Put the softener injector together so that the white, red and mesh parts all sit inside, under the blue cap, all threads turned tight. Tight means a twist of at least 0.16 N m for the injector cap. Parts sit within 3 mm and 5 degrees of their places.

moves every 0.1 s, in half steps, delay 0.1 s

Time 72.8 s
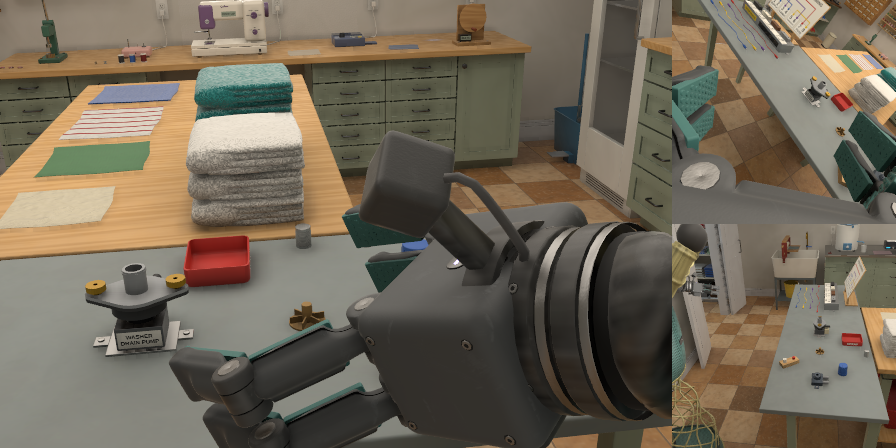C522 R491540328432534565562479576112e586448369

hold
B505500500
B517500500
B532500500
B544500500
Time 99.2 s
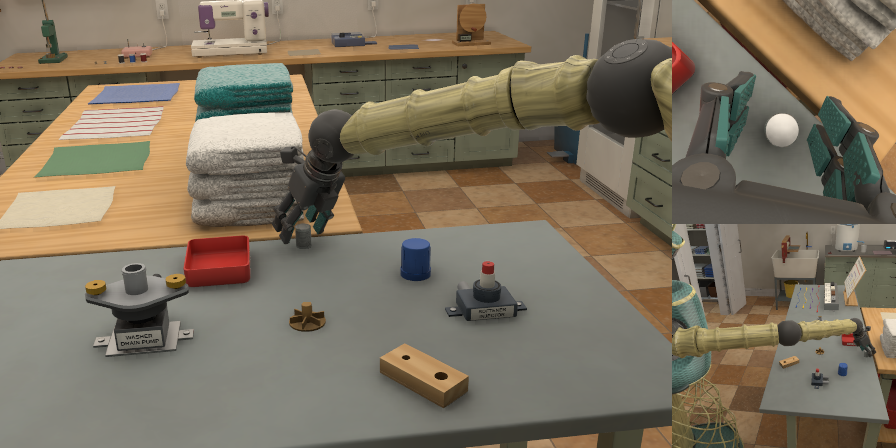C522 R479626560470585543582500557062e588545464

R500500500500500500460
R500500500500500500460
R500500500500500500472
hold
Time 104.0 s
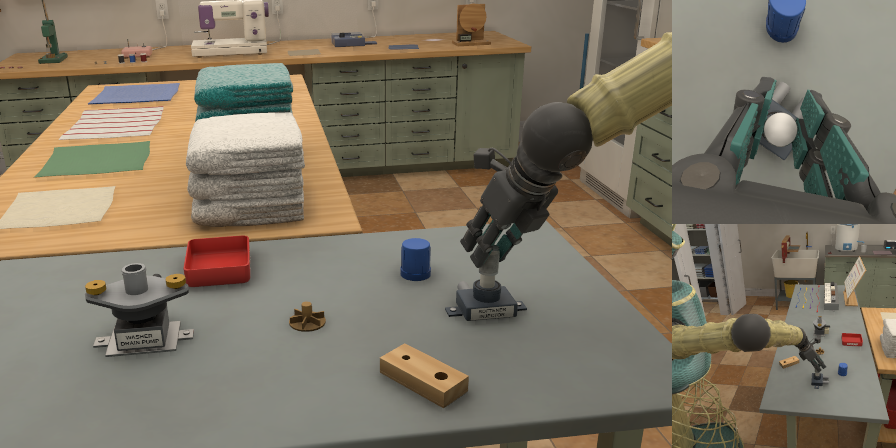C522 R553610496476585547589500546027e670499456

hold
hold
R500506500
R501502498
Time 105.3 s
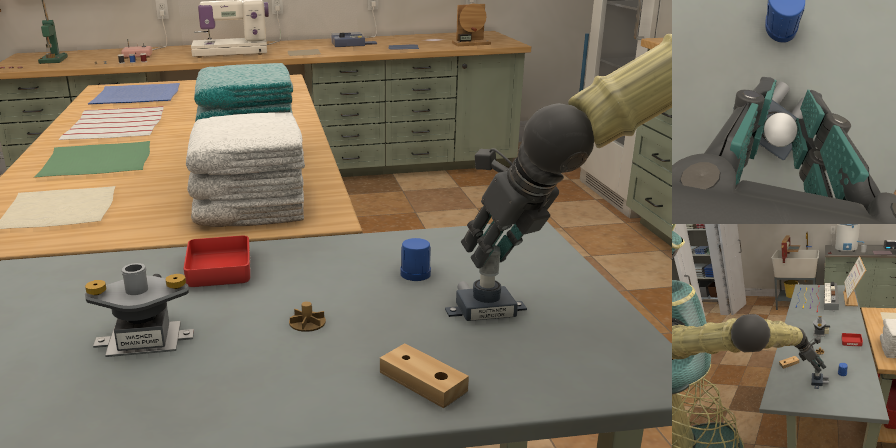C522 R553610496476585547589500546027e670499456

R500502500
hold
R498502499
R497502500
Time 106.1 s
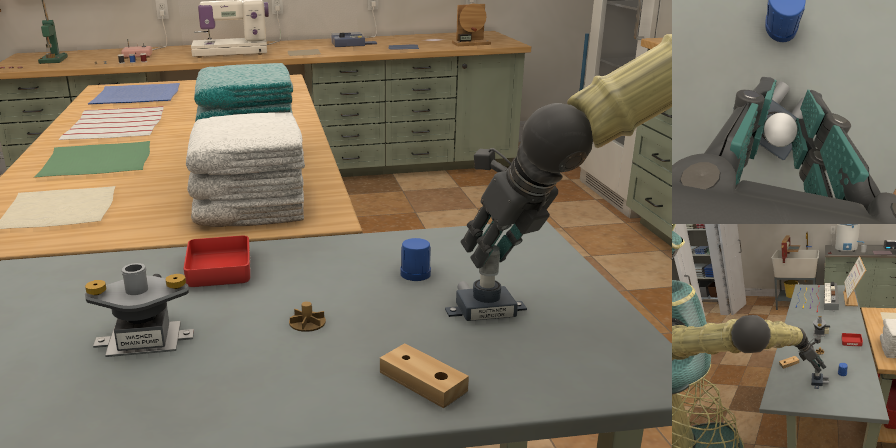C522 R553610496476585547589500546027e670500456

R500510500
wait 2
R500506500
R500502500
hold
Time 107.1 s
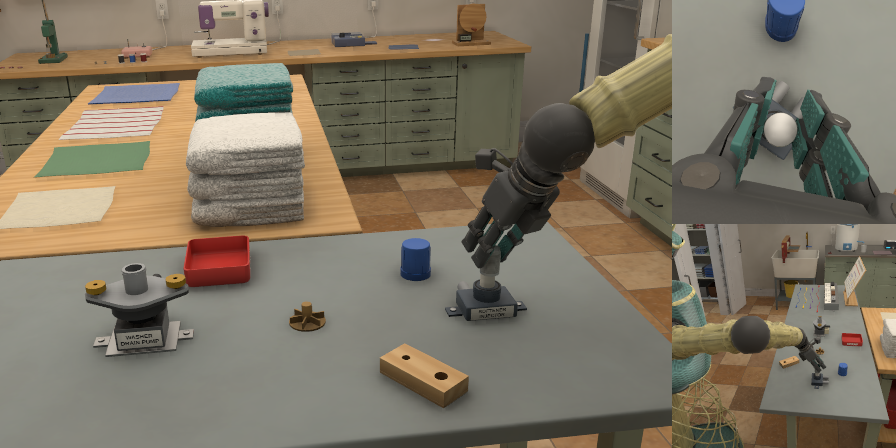C522 R553610496476585547589500546027e671500456

R500508500
hold
R500510500
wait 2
R500506500
R501502498
R501502496
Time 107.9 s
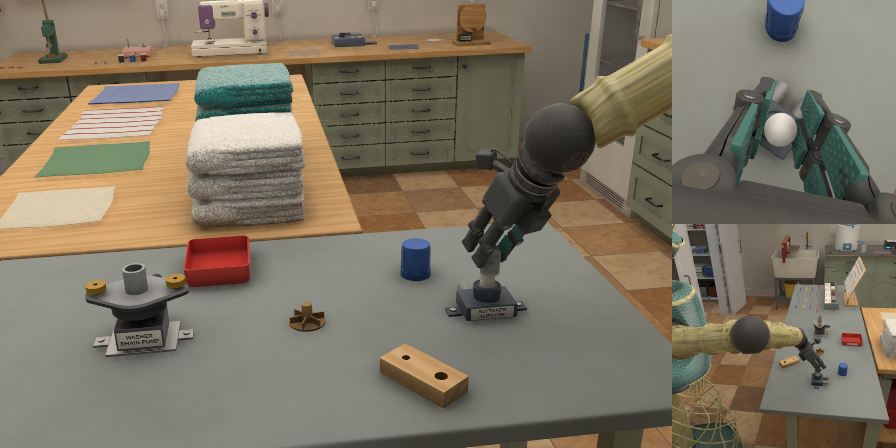C522 R553610496476585547589500546027e671500456

hold
hold
R499504494
R500506497
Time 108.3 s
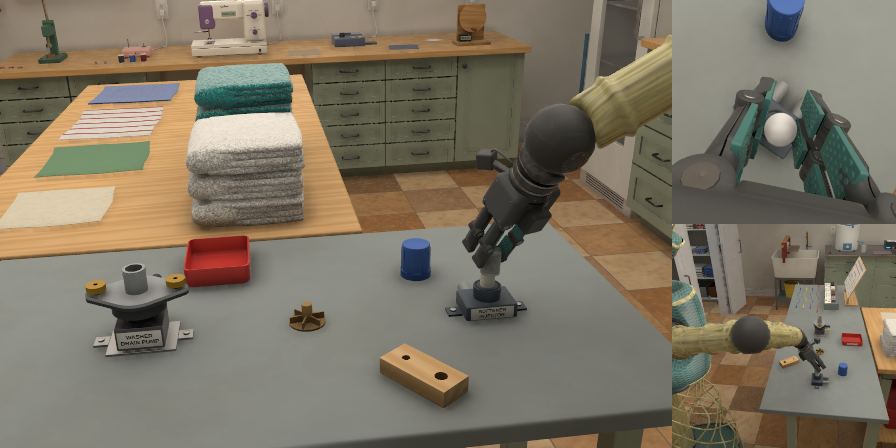C522 R554610496476585548589500545027e671500456

R500508497
R500510497
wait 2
R498506499
R500504500
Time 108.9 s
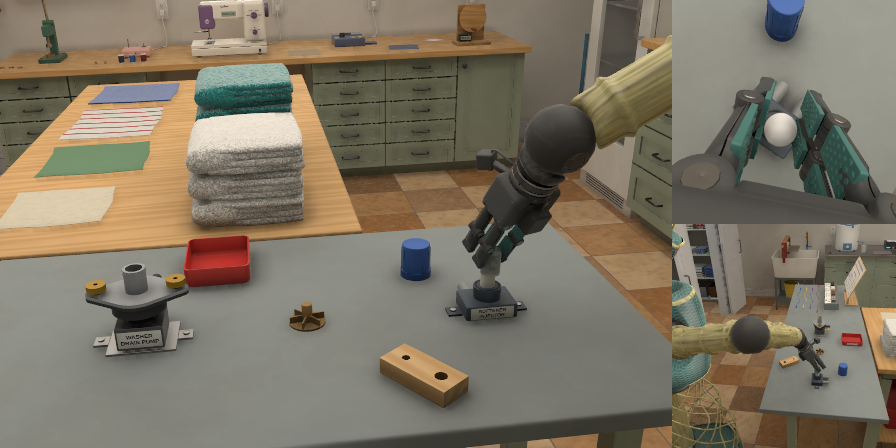C522 R554610496476584548589500546027e671500456

R497502500
hold
R497504500
R497504500
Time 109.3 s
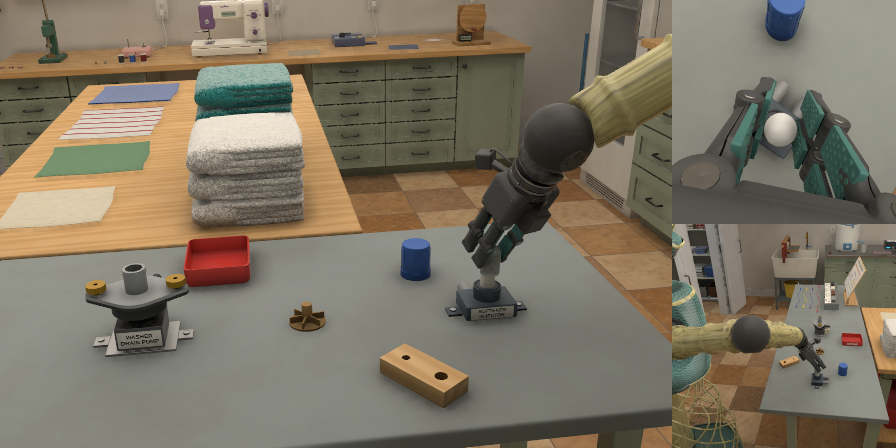C522 R553610496476585547589500546027e670499456

R497506500
R500510500
hold
hold
R500506500
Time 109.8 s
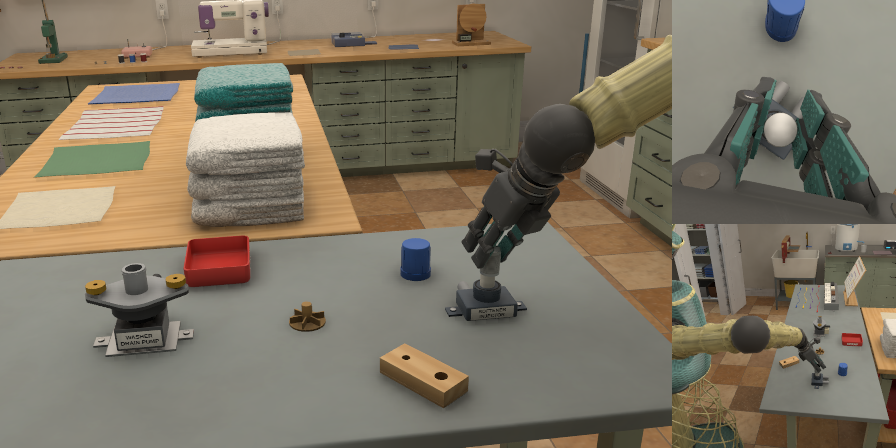C522 R553610496476585548589500546027e670500456

R500502500
hold
hold
R502504501
hold
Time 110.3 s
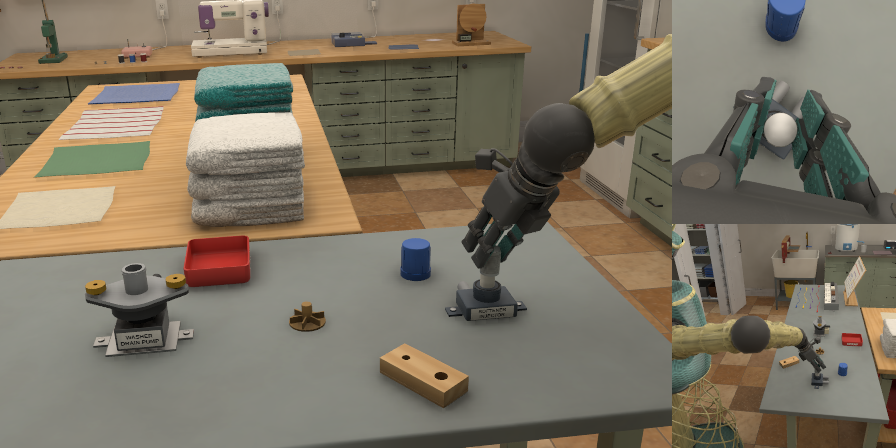C522 R553610496476585547589500546027e670500456

R500506500
R500508500
R500510500
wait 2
R497506500
R497502500
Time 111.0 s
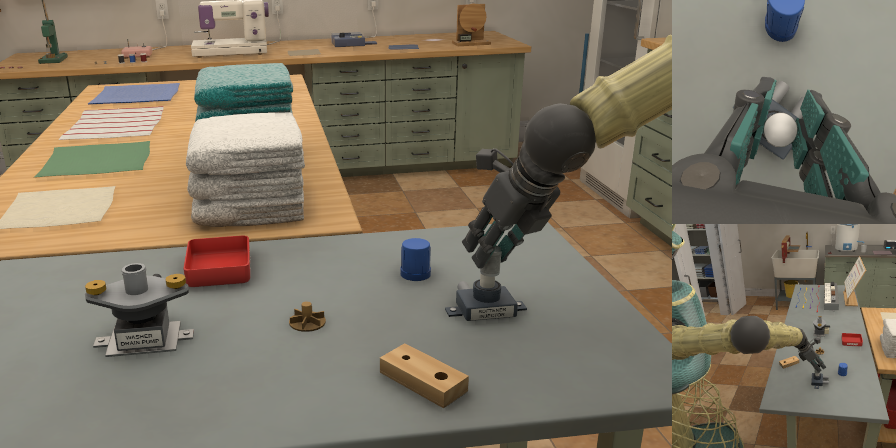C522 R554610496476585547589500546027e671500456

R496502502
hold
R498502503
R498504503
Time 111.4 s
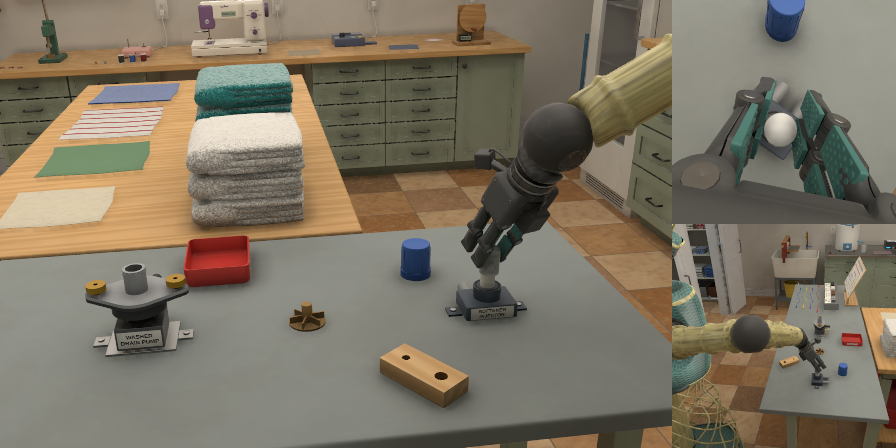C522 R553610496476585547589500546027e670499456

R499506502
R500508500
hold
hold
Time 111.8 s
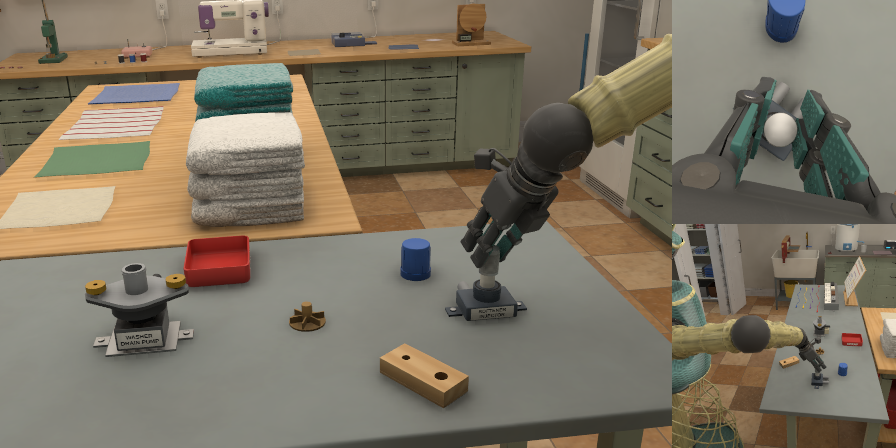C522 R553610496476585547589500546027e670500456

R498506499
R498502499
hold
hold
R497502498
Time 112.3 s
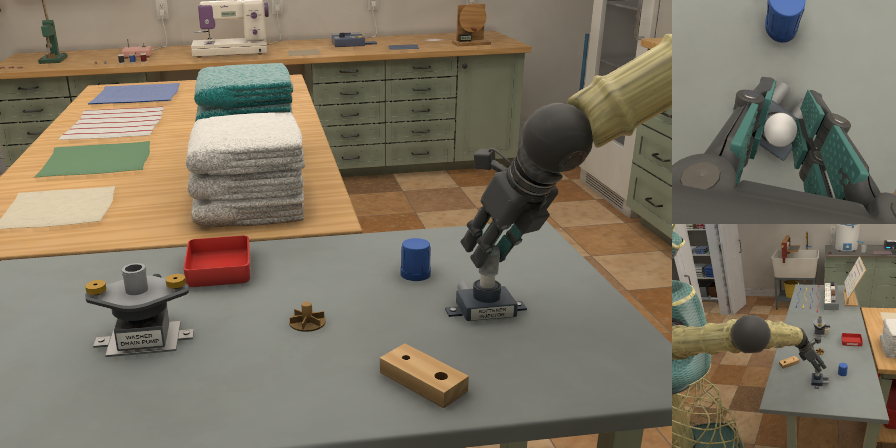C522 R553610496476585547589500546027e670499456

R497504498
R497504500
R500504500
hold
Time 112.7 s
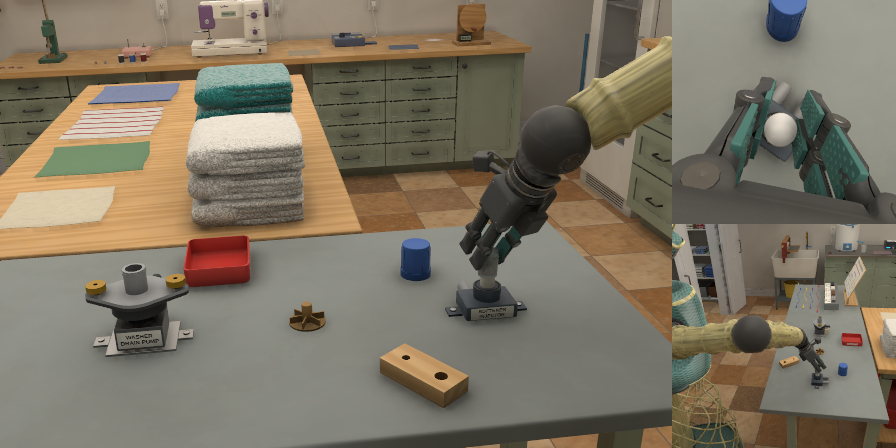C522 R553611496476585547589500546027e669500457

hold
hold
R498510499
R500520500
R500522500
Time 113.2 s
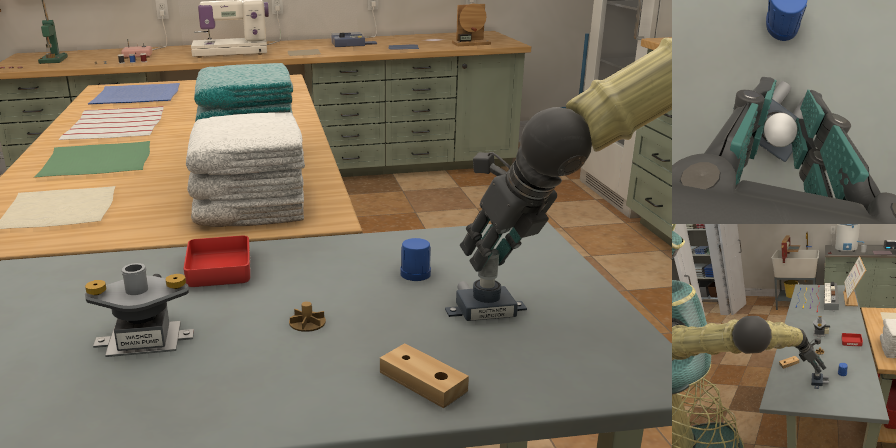C522 R553612496476585547589500546027e669501457

R500518500
R498510499
R498504499500500500521
hold
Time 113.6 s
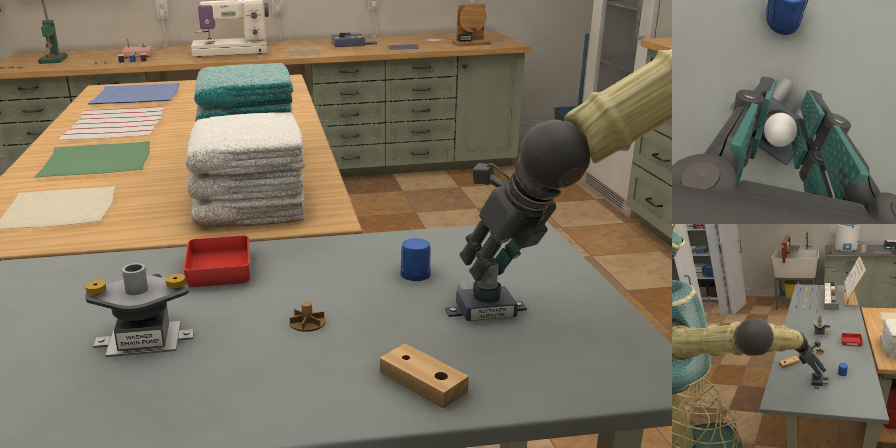C522 R553615496476585547589500546027e668503458

R500502500
hold
hold
hold
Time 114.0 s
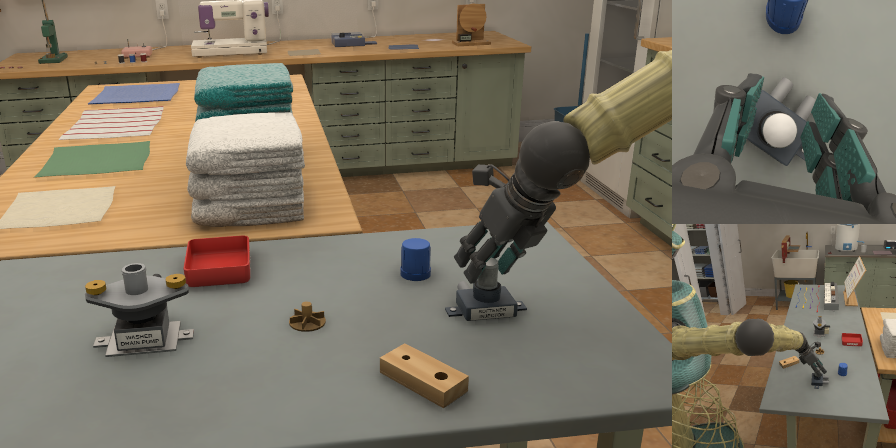C522 R553616497476585547589500546049e668503458

R498500499
hold
hold
R500488500
R500476500
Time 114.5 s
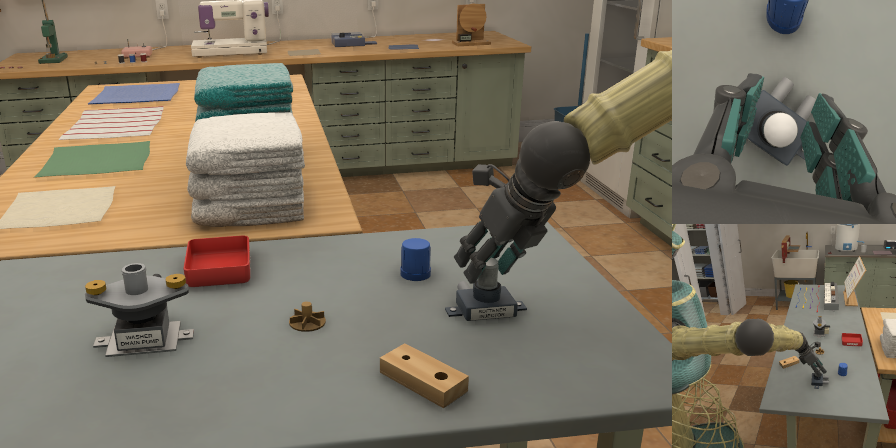C522 R553616496476585547589500546049e668503458

R497460500498498499500
R494454505495494497500
R483464520491488491500
R472482534488484486533
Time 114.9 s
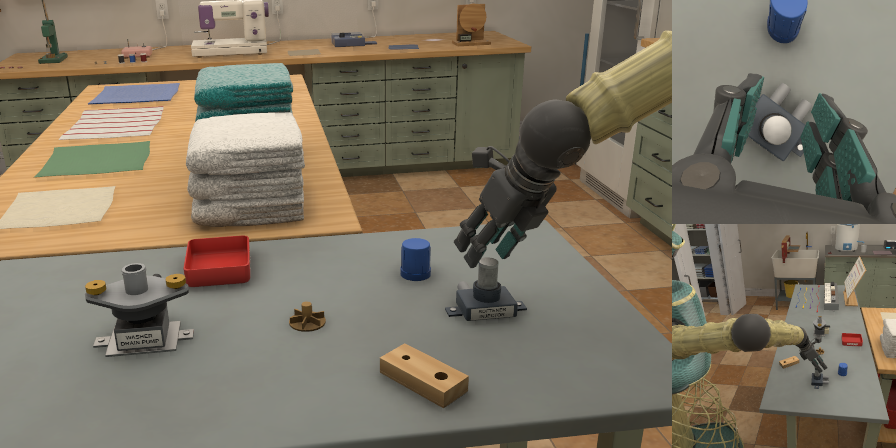C522 R552608497476586545588500548049e669498456

R465494544484480484500
R462502547483478483500e452514520
R466508545483476483500e451528524
R469514544481476485500
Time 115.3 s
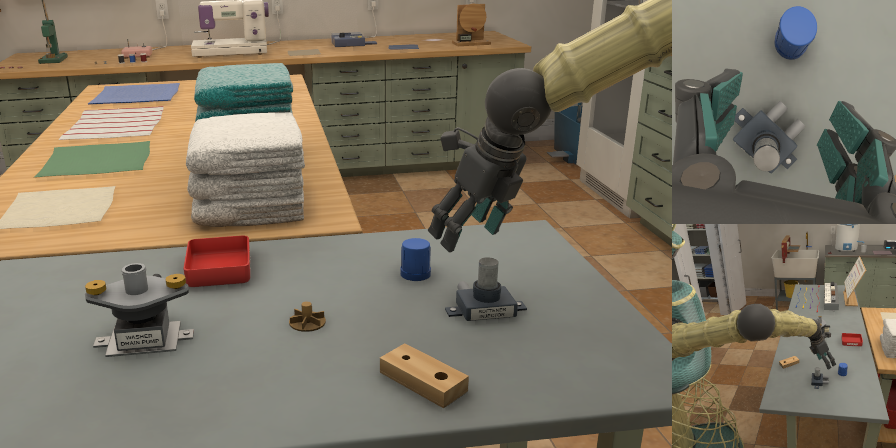C522 R545606506481593531580496560082e659496458

R467514543483476486500
R466514542484476484500
R466514542485476482500
R466516542484478484500
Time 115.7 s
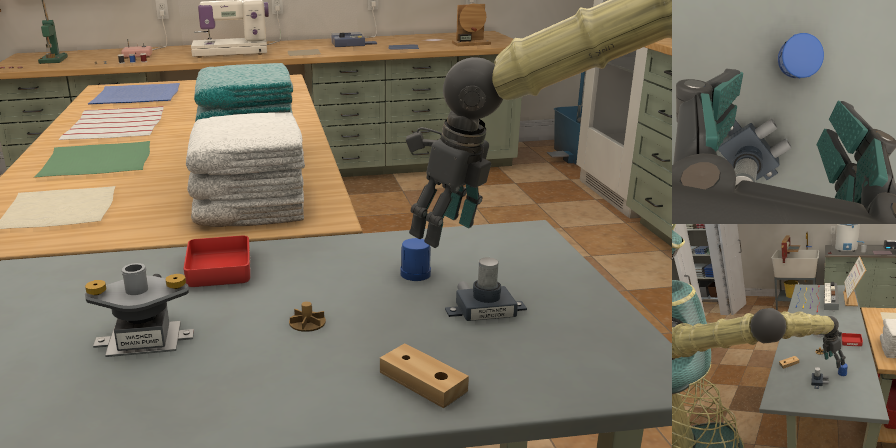C522 R538609515488598515567497574082e647504463

R469520541486480485500
R472522537488482486500
R479520527493488493500
R487516515498494496500
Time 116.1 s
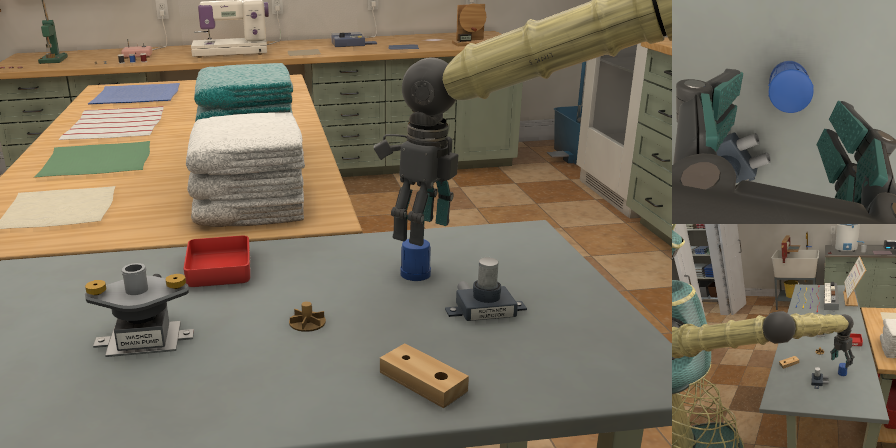C522 R531613524498600501554500584082e631514467

hold
R500502500
hold
hold
